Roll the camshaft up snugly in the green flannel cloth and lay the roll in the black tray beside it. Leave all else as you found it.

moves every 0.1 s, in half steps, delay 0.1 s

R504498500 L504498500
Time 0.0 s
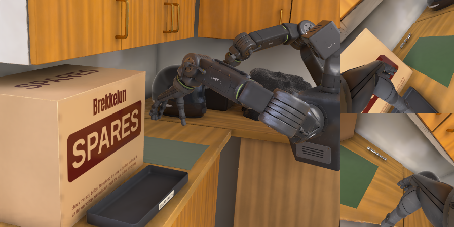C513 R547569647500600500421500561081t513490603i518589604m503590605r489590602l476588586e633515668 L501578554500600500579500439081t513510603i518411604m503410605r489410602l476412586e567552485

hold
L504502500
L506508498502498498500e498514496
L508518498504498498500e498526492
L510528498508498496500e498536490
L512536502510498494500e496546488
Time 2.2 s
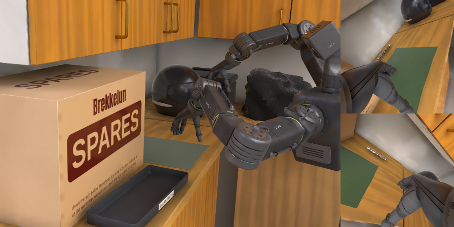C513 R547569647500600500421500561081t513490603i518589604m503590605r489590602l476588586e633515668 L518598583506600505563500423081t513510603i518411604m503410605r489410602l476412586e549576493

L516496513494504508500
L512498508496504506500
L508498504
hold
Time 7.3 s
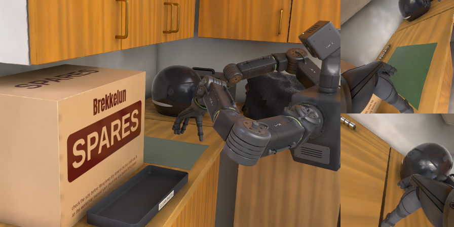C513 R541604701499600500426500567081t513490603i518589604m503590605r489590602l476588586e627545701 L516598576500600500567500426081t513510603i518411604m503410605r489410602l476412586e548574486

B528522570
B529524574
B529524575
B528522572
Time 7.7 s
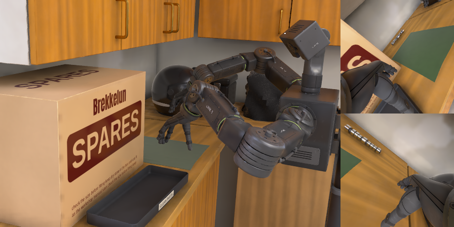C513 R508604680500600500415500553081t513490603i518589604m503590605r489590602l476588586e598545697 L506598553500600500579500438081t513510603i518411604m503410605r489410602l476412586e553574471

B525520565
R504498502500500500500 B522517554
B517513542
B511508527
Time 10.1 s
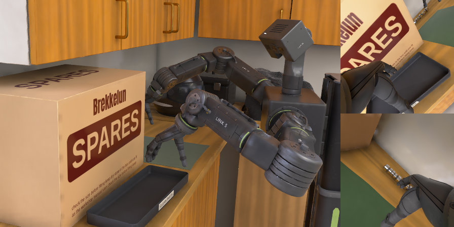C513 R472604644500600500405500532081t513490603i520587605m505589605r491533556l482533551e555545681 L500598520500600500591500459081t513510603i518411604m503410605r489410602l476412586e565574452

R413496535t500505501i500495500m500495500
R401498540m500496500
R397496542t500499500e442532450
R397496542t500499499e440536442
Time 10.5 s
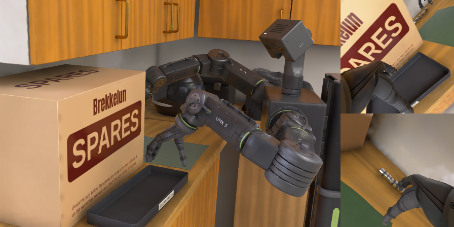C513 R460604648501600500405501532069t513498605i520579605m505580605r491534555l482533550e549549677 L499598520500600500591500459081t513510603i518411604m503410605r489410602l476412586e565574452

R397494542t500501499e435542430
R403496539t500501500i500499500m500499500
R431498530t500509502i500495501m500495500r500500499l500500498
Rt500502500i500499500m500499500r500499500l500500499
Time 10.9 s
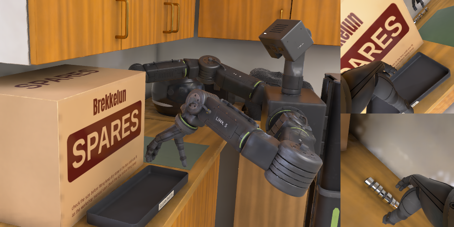C513 R443603655501600500405501532068t513498605i519578605m505579605r492534555l482533550e538555666 L500598520500600500591500459081t513510603i518411604m503410605r489410602l476412586e565574452

Ri500502500m500501500
Rm500503500r500500501l500500501
R502498502
hold
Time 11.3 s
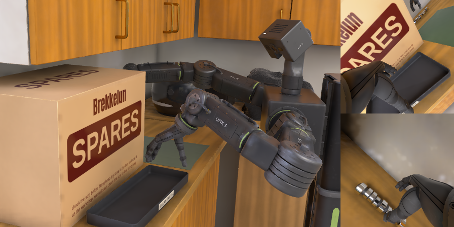C513 R438603657500600500405500532065t513501605i520578606m505578605r492533555l482533550e535558662 L500598520500600500591500459081t513510603i518411604m503410605r489410602l476412586e565574452

hold
R504528502t500505500i500496500m500495500
R504556504500502500500
R504572506i500496500m500495500
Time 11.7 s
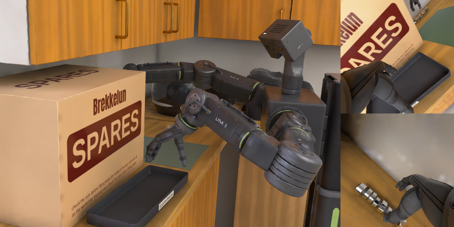C513 R438604657500600500405500532064t513501605i519578606m505578605r492534556l482533550e535558662 L499598520500600500591500459081t513510603i518411604m503410605r489410602l476412586e565574452

R504572504t499504500i500496500m500496500
R504562504t499501500i500501500m500499500
R504554502t500510500i500496500m500495500r500500499l501500499
R504536502t500501500i500499500m500499500l501500500
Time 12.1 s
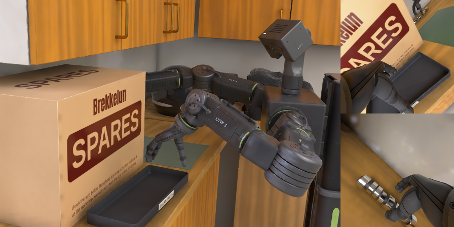C513 R438616657500600500405500532054t512506605i519573606m505572605r492534556l482533550e535563664 L499598520500600500591500459081t513510603i518411604m503410605r489410602l476412586e565574452

Rt500506500i500497500m500496500
Rt500497500m500501500
hold
Rm500502500
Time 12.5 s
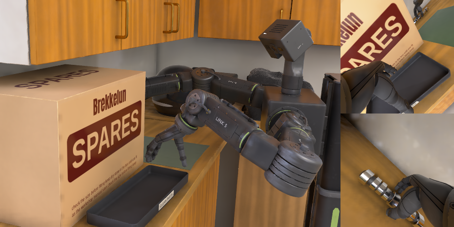C513 R438620657500600500405500532047t513511605i519571606m505569605r492534555l482533550e534566664 L500598520500600500591500459081t513510603i518411604m503410605r489410602l476412586e565574452

hold
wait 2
R506498502
hold
hold
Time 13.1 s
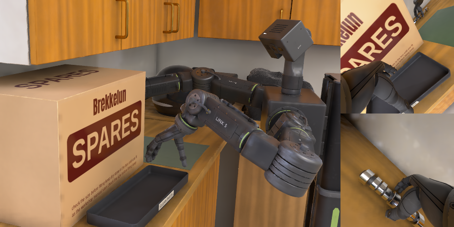C513 R438620657500600500405500532050t513508605i519571606m505571605r492534555l482533550e534566664 L500598520500600500591500459081t513510603i518411604m503410605r489410602l476412586e565574452

hold
hold
Rt500504500i500496500m500495500
hold
Rt500504500i500496500m500495500
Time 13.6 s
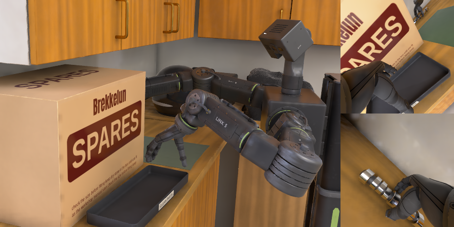C513 R439620657500600500405500532046t513509605i519569606m505568605r492534555l482533550e535565664 L500598520500600500591500459081t513510603i518411604m503410605r489410602l476412586e565574452

Rt500504500i500495500m500495500
R502498500t500504500i500495500m500495500
Rt500504500i500494500m500495500
Rt500504500i500494500m500495500
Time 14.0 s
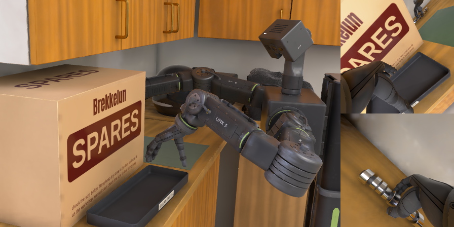C513 R439620657500600500405500532036t513514605i519563606m505562605r492534555l482533550e535565664 L500598520500600500591500459081t513510603i518411604m503410605r489410602l476412586e565574452

Rt500505500i500494500m500495500
Rt500505500i500494500m500495500
Rt500506499i500496499m500497499
Rt501516496i499492497m500493497r500500498l500500498
Rt502526492i499487496m499488495
R504488502t502527491i499486496m499488495r500500497
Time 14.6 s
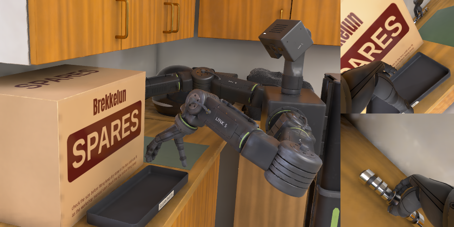C513 R438620657500600500405500532028t513518605i520558605m505558605r492534554l482533549e535565664 L499598520500600500591500459081t513510603i518411604m503410605r489410602l476412586e565574452

R504470502t503528491i498485496m499486495l501500498e500486496
R504446502r500500498e502472494
R504416500r500500498l501500498
R506412498r500500498l500500498
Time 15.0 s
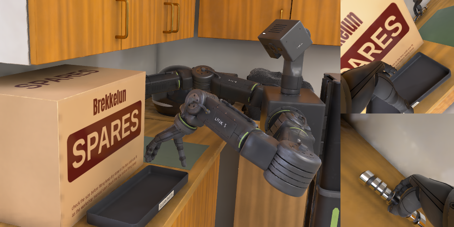C513 R438616658500600500405500532027t513518605i519558606m505557605r492534552l483533547e535564664 L499598520500600500591500459081t513510603i518411604m503410605r489410602l476412586e565574452

R506436498
R504466500t502528490r500500498l500500498
hold
hold
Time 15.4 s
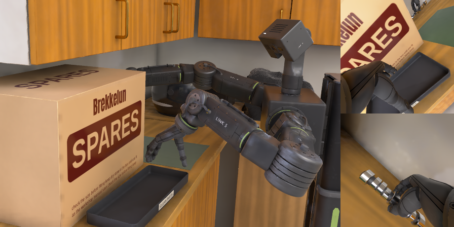C513 R439607657500600500405500532027t513518605i519558606m504557605r492533549l482533545e536559664 L499598520500600500591500459081t513510603i518411604m503410605r489410602l476412586e565574452

hold
Rr500501499l500501499
hold
hold
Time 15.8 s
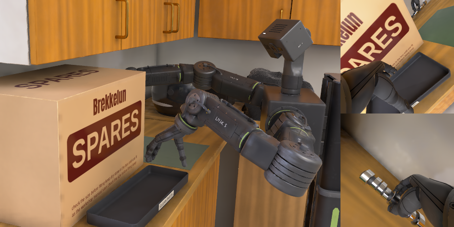C513 R438607657500600500405500532027t513518605i519558606m504558605r492534548l482534544e536559664 L499598520500600500591500459081t513510603i518411604m503410605r489410602l476412586e565574452

R506492500
Rt501527491r499501499l500501500
hold
hold
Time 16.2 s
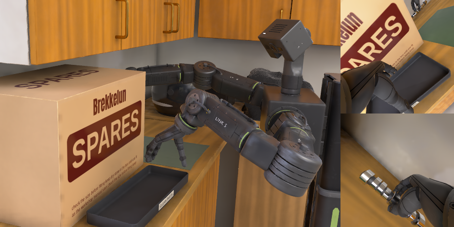C513 R439607657500600500405500532027t513518605i519558606m504558606r491535547l482535543e536559664 L499598520500600500591500459081t513510603i518411604m503410605r489410602l476412586e565574452

R504494500
hold
R510494496
R539494475
R576494451
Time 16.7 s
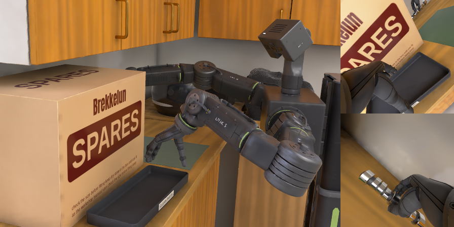C513 R439607657500600500405500532027t512518605i519558606m504558606r491535547l482535543e536559664 L499598520500600500591500459081t513510603i518411604m503410605r489410602l476412586e565574452

R606492434e552444552
R619492426e552444544
R621494422e549446532
R619496422
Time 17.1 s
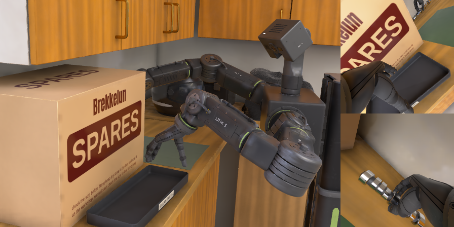C513 R452607648499600501405499532027t512518605i519558606m504558606r491535547l482535543e543551672 L500598520500600500591500459081t513510603i518411604m503410605r489410602l476412586e565574452

R619498422498502498500
R619496422
R619496422e524468503
R619494422e520466495
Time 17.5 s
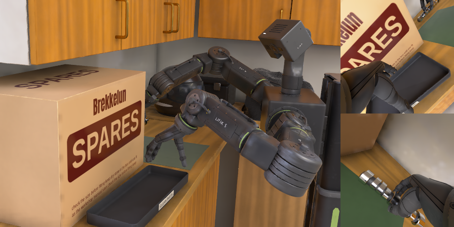C513 R471607636499600500406499533027t512518605i519558606m504558606r491535547l482535543e550544676 L499598520500600500591500459081t513510603i518411604m503410605r489410602l476412586e565574452

R619494422e514468490
R619496422e509468484
R617500422e501470476
R612510428e497462458
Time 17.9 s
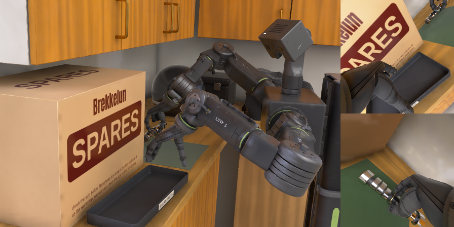C513 R490607623499600500406499533027t512518605i519558606m504558606r491535547l482535543e553539675 L499598520500600500591500459081t513510603i518411604m503410605r489410602l476412586e565574452

R586534445e486470452
R557556466e474490457
R529564485e469512471
R512554496e471522483
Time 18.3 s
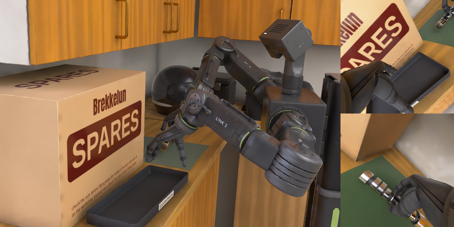C513 R504612613499600500406499533027t512518605i519558606m504558606r491535547l482535543e552534669 L500598519500600500591500459081t513510603i518411604m503410605r489410602l476412586e565574452

R506534500e482518491
hold
hold
hold
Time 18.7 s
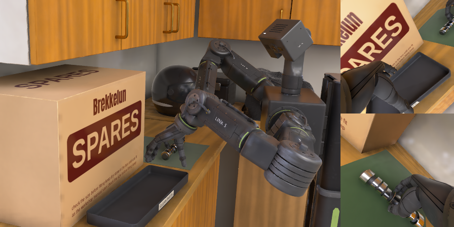C513 R505620612500600500406500533027t512518605i519558606m504558606r491535547l482535543e548537667 L499598520500600500591500459081t513510603i518411604m503410605r489410602l476412586e565574452

hold
hold
R502500502t501514497i500492498m500493498 L501506534t500495501i500505501m500506500r500506500l500504502
Rt500501500i500500501m500499500 L500514568t500489501i500511501m500511500r500511500l500508504
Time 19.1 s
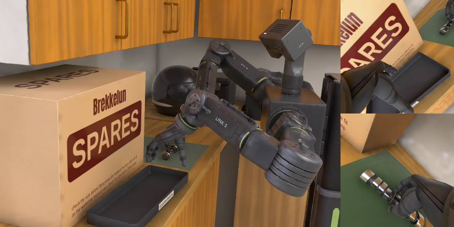C513 R506620612500600500406500533027t512518605i519558606m504558606r491535547l482535543e548537667 L499598520500600500591500459081t513510603i518411604m503411605r489410602l476412586e565574452

Rt500499500i500501500m500501500 L499520596t500489501i500513501m500512500r500512500l500508504
R502496502t500499500i499501500m500501500 L500522606t500488500i500511500m500512500r500512500l500506503
R502472502t500499499i500502499m500502499 L500522608t500489500i500511500m500512500r500512500l501508502
R502446502t500499500i500503500m500503500 L500522608t500488500i500511500m500512500r500512500l501510502
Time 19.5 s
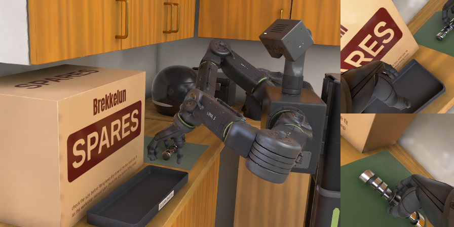C513 R506620612500600500406500533032t512515605i519559606m504559606r491535547l482535543e548537667 L499601534500600500591499459057t513496605i518427606m503426605r490426602l476421590e554569456

R504438498500492500500t500494500i500508500m500508500r500499503l500500501 L500522608t500496500i500501500m500501500r500505500l500508501e406460567
R504446494500482500500i500509500m500509500l500498504 L500522608t501485498i500506499m500503499r500504500l500507500e409462575
R506466490500470500500m501506500r501498504l500499503 L500522608t500498500i500503500m500503500l500503500e411464585
R506480490500462500500t501499500i501502500r500500505 L500522608t500498500i500502500m500502500l500503500
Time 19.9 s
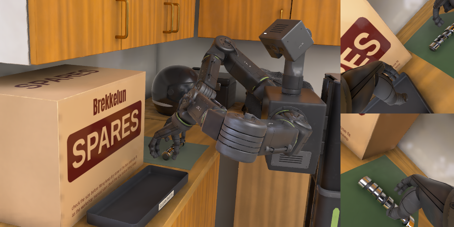C513 R506611612500600500404500528045t512510605i519568606m505568606r491534550l482534546e552534669 L498605551501600500591499459037t513483604i518435605m503433605r490434602l477433592e539562466

R506492488500458500500r500500504l501500501 L500522608t501488498i500508499m500506500r500501500l500501500
R506496488500458500500l500500501e515508523 L500522602t500501500i500501500m500502500e431476596
R506498492500470500500r500500502l500500501e511506516 L501516574m500501500e455480572
R504498496l500500501e506502508
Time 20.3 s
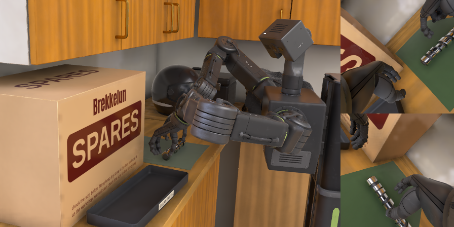C513 R506610610500600500400500506046t513509605i520568606m505568606r492534554l482533547e555534673 L498609568501600500591499459029t513480604i518439605m503437605r490435602l477434592e525558481

Rl500500501
Rl500500501 Li500499500
Rl500500501
Rl501499502
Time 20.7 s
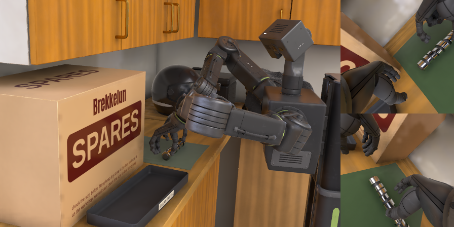C513 R507609609500600500400500501046t513509605i520568606m505568606r492534555l481534548e556534674 L498610571500600500591500459035t513485604i518437605m503437605r490436602l477434592e522556486

Rl501500501
R502500500l501500501
R500500500 L502498498
hold
R500500500
hold
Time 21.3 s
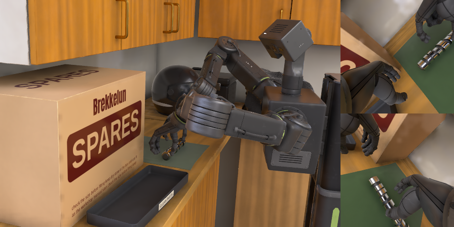C513 R506610609500600500400500501046t513509605i520568606m505568606r492534556l482533550e556534674 L498610571500600500591500459036t513485604i518436605m503437605r490436602l477434592e523556486

hold
B496498496
B485494485
L504498502 B470489471
B461486462
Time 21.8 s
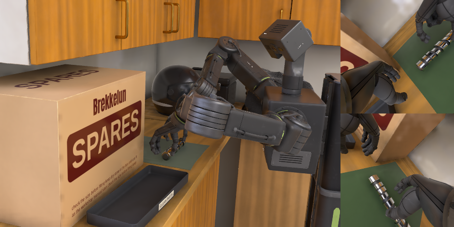C513 R508610611501600501400501503046t513509605i520568606m505568606r492534556l482533550e560534675 L499610573501600500590499457036t513485604i518436605m503437605r490436602l477434592e524556488

B463485463
B474489473
hold
hold
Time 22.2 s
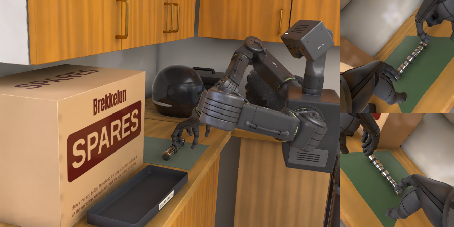C513 R531609626499600500401499513046t513509605i520568606m505568606r492534556l482533550e586535683 L518609589499600500586500448036t513485604i518436605m503437605r490436602l477434592e531556500

hold
hold
hold
hold
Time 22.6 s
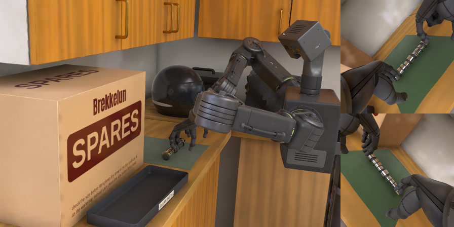C513 R528610624501600500401501513046t513510605i520568606m505568606r492534556l482533550e585535682 L514610587501600500586499448036t513485604i518436605m503437605r490436602l477434592e530556500

hold
hold
hold
hold
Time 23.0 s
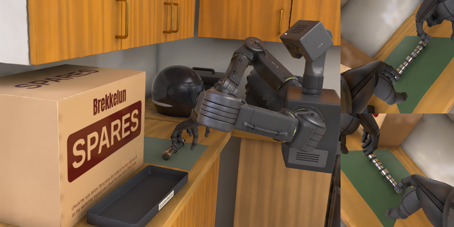C513 R529610625500600500401500513046t513510605i520568606m505568606r492534556l482533550e585534683 L515610588500600500586500448036t513485604i518436605m503437605r490436602l477434592e530556500

hold
Ri500501500
Rt500497500i500505500m500502500r500500502
Rt500491500i499511500m499508500r500500515l501497507
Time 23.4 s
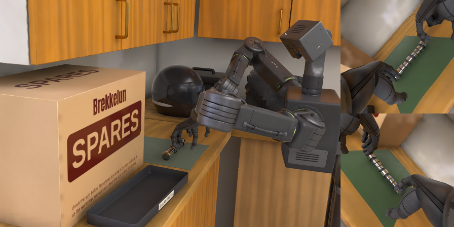C513 R529610625500600500401500513047t513509605i520569606m505569606r492534556l482533550e585534683 L516610588500600500586500448036t513485604i518436605m503437605r490436602l477434592e530556500

Rt500484499i498516499m499515500r498511536l500502526
Rt500483498i498514498m498518499r497542543l496525539
Ri499508499r497554529l492553528
Ri499505499r500538510
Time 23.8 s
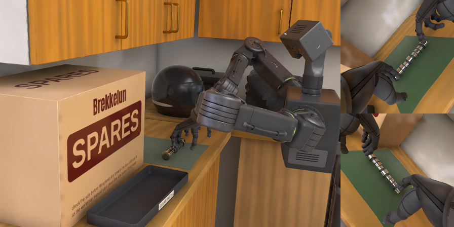C513 R529610625500600500401500513076t513495604i518585605m504583606r490545593l482536577e585534682 L516610588500600500586500448036t513485604i518436605m503437605r490436602l477434592e530556500

Rr501520499
Rr501509499l500511495
Rl501506497
hold
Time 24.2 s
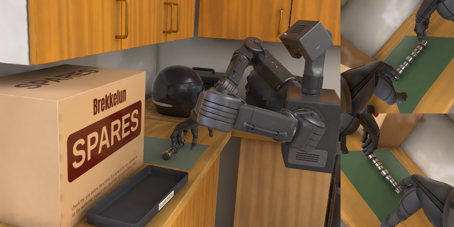C513 R529610625500600500401500513081t513490603i517589604m503589605r489588603l476583588e585534683 L516610588500600500586500448036t513485604i518436605m503437605r490436602l477434592e530556500

hold
hold
R502504500t500511501i500495501m500493500r500494500l500497502 L502504500
R502510500t500517501i500489501m500488500r500489500l500492504 L502510500
R502516500t500516501i500487501m500487500r500489500l500492504 L502516500
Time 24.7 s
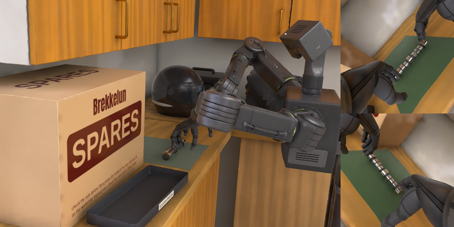C513 R529610625500600500401500513071t513499604i517583605m503583605r490584603l477584588e585535683 L516610588500600500586500448036t513485604i518436605m503437605r490436602l477434592e530557500

R502518500t500514500i500488500m500487500r500489500l500492503 L502518500
R502518500t500511500i500488500m500488500r500489500l500492502 L504518500
R504516500t500505500i500489500m500489500r500489500l500490502 L504516500
R504516500t500504500i500495500m500495500r500490500l500492501 L504516500
